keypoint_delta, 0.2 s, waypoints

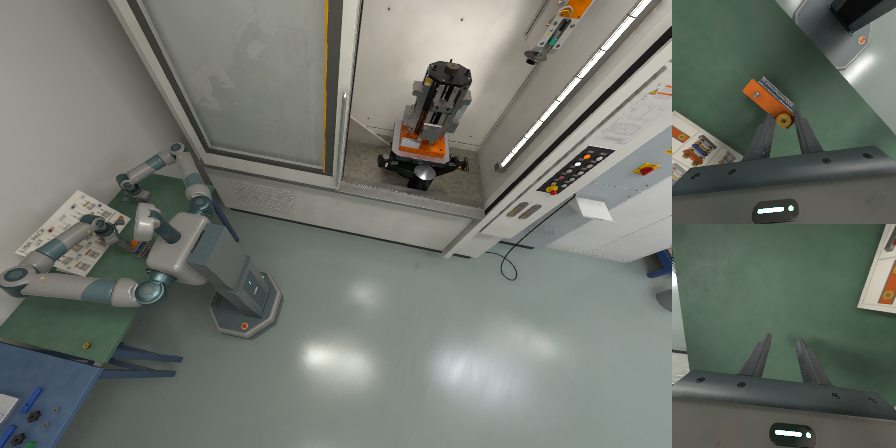R -1158 1383 942, 0 100 0, -98 0 20, 46. L -1138 1327 631, 0 100 0, 63 0 -78, 36. Base. Camera 1460, 5 85 52, 100 -5 0

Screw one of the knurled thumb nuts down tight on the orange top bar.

R500500500 L500500501519499528482499470 B500500500
